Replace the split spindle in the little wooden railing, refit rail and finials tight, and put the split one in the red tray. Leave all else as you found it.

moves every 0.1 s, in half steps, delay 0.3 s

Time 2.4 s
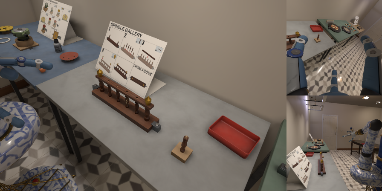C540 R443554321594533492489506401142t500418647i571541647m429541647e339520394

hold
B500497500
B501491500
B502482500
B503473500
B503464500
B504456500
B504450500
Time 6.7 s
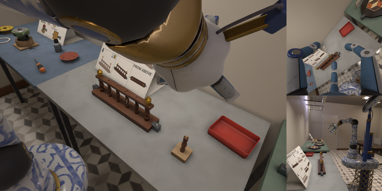C540 R529537316545563563472577442067t500452647i533519647m467519647e424506309

R492548607481506549500t500509500i499499500m501499500
R486552609473508546500t500509498i486492495m514492495
R478552609466512538500t500501500i499499500m501499500
R474550606462514530500t500502500i499500500m501499500
R475536580469512518500t500514496i487493494m513492494
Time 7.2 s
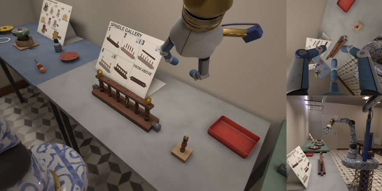C540 R528548344509583555439548437042t500469647i525514647m476514647e440507297

R483522551478508507500t500501501i503502501m497502501
R482518535484506503500t500499501e502502542
R484518535484506503500e486498565
R482516537484506503500e480500575
R482516539484506501500e476504577
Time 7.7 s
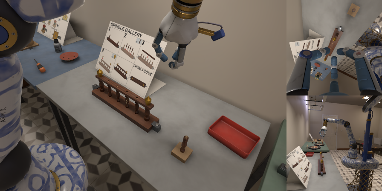C540 R521559365495595529426516434024t500477645i516509644m484509644e458512301

R480526539484506499500e471506580
R478534541482506497500e463510580
R476536539482506495500e461516582
R476540539482506495500e459522583
R476566539484506493500e456524577
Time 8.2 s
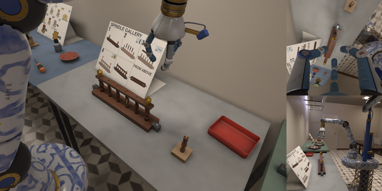C540 R516565375494599515422505437038t500473647i523514646m477513646e452513320

R478598535486506493500e458526571
R485610521e471522550
R494604506496502498500
R500582498
R500558500
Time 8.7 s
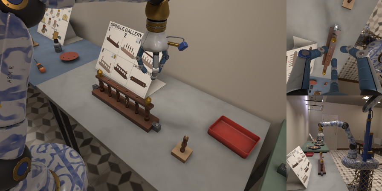C540 R510584385499600501419500441038t500473647i523514646m477513646e442518341

R500540500
R500532500
R500518500
R500504500
hold
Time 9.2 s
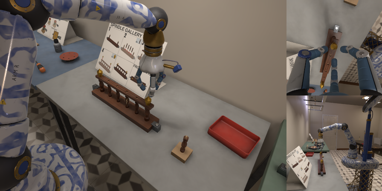C540 R510602385500600500419499442038t500473647i523514646m477513646e441522347

hold
R500500500
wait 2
R496512502t500505500i496498500m504498500
R492526504
R492534504t500505500i496498500m504498500
R496534502t500505500i496497500m504498500
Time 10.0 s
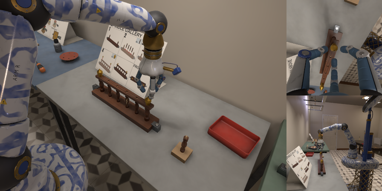C540 R510604385500600500419500442038t500473647i523514646m477513646e441522347

R500532500t500505500i496497500m504498500
R500530500t500505500i496497500m504498500
R500518500502498500500t500505500i496498500m504497500
Rt500503499i496498499m503498499
Rt500509496i488493494m510494495
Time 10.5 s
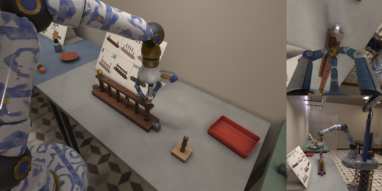C540 R509613386500600500419500442024t500481647i518510647m483510647e441524350

Rt500514492i482489489m517490490
R500502500500492500500t500515492i480488488m518490489
R500500500500452500500t500513494i484490491m515492492
R500500500500406500500t500511495i486491492m513493493
R500500500500384500500t500512494i484490491m515492492
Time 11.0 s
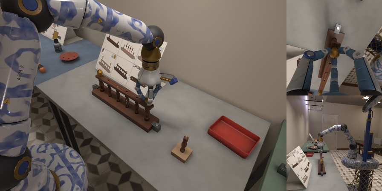C540 R509615386500600500419500441021t500483646i517510646m484509646e441524350

R500500500500380500500t500514493i482488489m517491490
R500500500500380500500m518491490
R500498500500380500500
R502498500500378502500
R502498500500380502500
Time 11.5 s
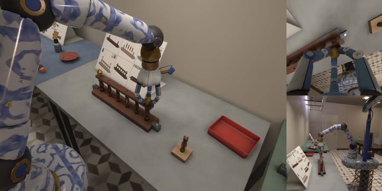C540 R509615386500600500497500400021t500483646i516510646m484509646e445522345

R502498502500380500500
R502498502500380500500
R502498502500380500500
R502498502500380500500
R502498502500378500500i483487490m519493490
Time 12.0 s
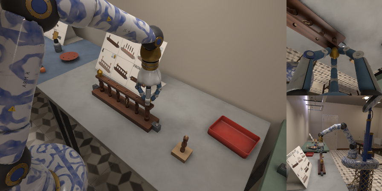C540 R509615385500600500589500454021t500483646i516510646m484509646e449520340

R502498502500380502500
R502498502498382502500
R502498504500380500500
R500498504500380500500
R500498502500380500500
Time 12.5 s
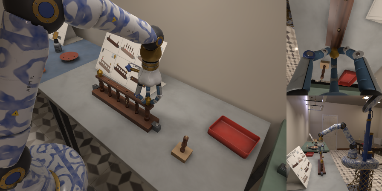C540 R509615385500600500586500551021t500482646i516509646m484509646e454519335

R500498502500380500500
R500498502500380500500
R500498502498380500500
R500498502498380500500
R500498502498378502500
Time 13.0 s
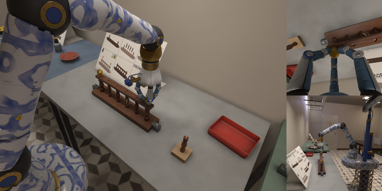C540 R509615385500600500480500598021t500482646i517509646m484509646e458518331

R500498502500380502500
R500498502500380500500
R500498500500380500500
R502498500500380500500
R502498500500384500500t500511495i485491492m513494494e511502489
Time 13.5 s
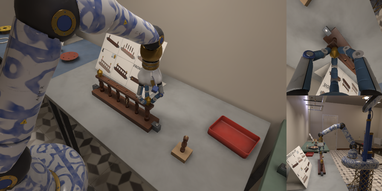C540 R509614386500600500403500525021t500482646i517509647m485509646e462519327

R502498500500402500500t500504499i495496498m504498498
R502498500500426500500t500499500i500499500m500499500
R502498500500460500500t500498500i501500500m499500500
R500500500500486500500t500497500i502499500
Rt500497500i502500499m499501499
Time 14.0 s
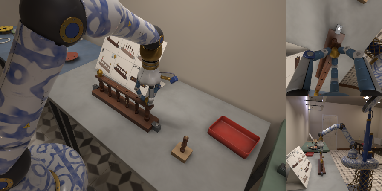C540 R509614386500600500428500431022t500482646i517510647m484510646e466520324

Rt500495500i504501499m497502499
Ri503502499m496502499
R500500500500512500500m497502500
R500500500500556500500i500501500
R500500500500598500500t500499500m499500501
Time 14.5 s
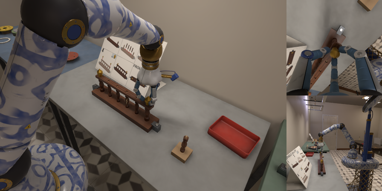C540 R509614386500600500436500423030t500477646i521511647m481512646e467520323

R500500500500616500500
R500498500500620500500
R500498500502620498500
R500500500502620498500
R500500500500620500500
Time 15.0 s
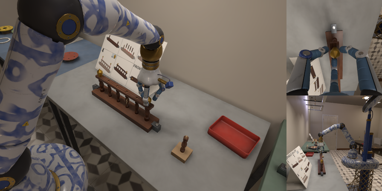C540 R509614386500600500401500484034t500475646i522512646m478513647e464520326

R500500500500620500500
R500500500500620500500
R498500500502620500500
R500500500502618500500
R500500500500620500500
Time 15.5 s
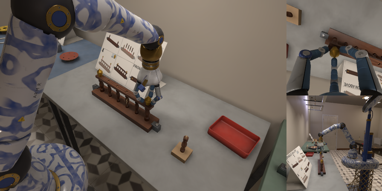C540 R509614386500600500444500583034t500475646i522512646m478513647e460519329

R500498500500620500500
R500500500500620500500
R500500498500620498500
R500500498500620498500
R498500500502620500500
